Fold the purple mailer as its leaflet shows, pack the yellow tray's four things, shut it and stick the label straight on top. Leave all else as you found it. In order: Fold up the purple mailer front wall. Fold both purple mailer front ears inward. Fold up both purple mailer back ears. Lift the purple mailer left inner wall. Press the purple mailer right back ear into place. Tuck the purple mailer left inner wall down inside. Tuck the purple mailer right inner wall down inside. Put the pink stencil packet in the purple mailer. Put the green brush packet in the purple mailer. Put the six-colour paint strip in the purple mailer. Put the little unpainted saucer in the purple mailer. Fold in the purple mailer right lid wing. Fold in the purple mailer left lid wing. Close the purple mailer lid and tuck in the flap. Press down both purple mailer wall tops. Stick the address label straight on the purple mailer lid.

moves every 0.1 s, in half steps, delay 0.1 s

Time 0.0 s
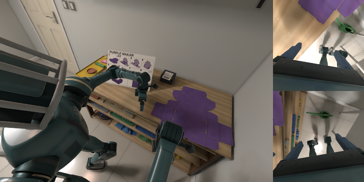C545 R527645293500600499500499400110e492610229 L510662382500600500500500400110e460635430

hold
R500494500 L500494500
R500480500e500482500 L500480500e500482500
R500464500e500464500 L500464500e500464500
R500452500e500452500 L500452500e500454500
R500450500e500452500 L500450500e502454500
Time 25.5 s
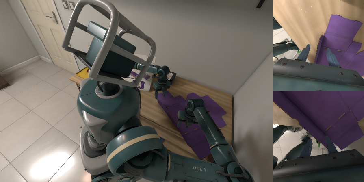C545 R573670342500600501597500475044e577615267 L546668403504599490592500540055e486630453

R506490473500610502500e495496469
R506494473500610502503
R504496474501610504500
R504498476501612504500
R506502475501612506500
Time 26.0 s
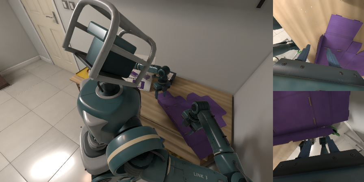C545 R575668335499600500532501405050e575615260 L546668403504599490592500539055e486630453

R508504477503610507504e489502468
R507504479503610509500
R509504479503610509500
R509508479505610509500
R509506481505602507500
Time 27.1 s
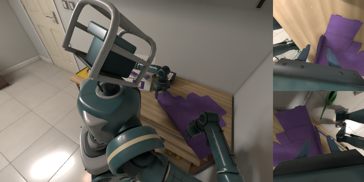C545 R578669326496600509408500461054e570618247 L546668403504599490592500539055e486630453

R504556503 L504556501
R506570503500502500497e496524501 L506570501500500500497
R510562504e499516506 L508562501500500498497
R513540506500500500497 L512540504
R517514507 L517514507500500500497
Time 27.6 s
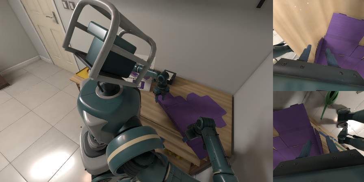C545 R579682327496599509408500461048e569622248 L547681403504599490592500539049e484635451

R512500504502500500497
L504500501500500500497
R500500500500500498497 L500500500
L500500500500500500497
R500500500500500500497
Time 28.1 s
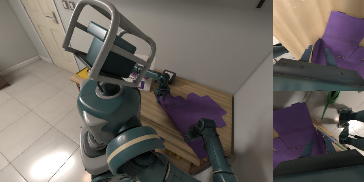C545 R581683328496599510408500461039e570623249 L549683404504599490592500539043e485636451

L500500500500500500497
R500500500500500500497
L500500500500500500497
R500500500500500500497
L500500500500500500497
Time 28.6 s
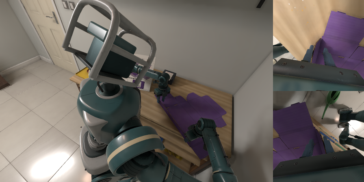C545 R581683328496599510408500461033e570623249 L549683404504599490592500539034e485636451

R500500500500500500497
L500500500500500500497
R500500500500500500497
L500500500500500500497
R500500500500500500497
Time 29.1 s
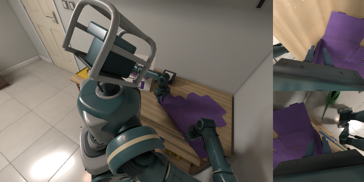C545 R581683328496599510408500461024e570623249 L549682404504599490592500539028e485636451

L500500500500500500497
R500500500500500500497
L500500500500500500497
R500500500500500500497
L500500500500500500497
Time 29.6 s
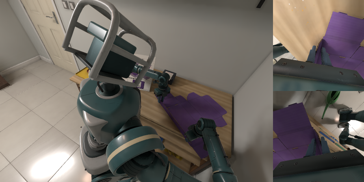C545 R581683328496599510408500461018e570623249 L549682404504599490592500539019e485636451

R500500500500500500497
L500500500500500500497
R500500500500500500497
L500500500500500500497
R500500500500500500497
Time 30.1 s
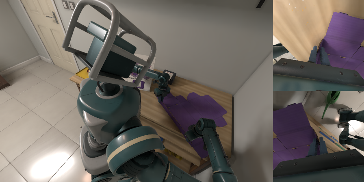C545 R581683328496599510408500461009e570623249 L549682404504599490592500539013e485636451

L500500500500500500497
hold
R498504500500500502497 L500502500500500500497
hold
R500504502498492502500 L502502502500506500500
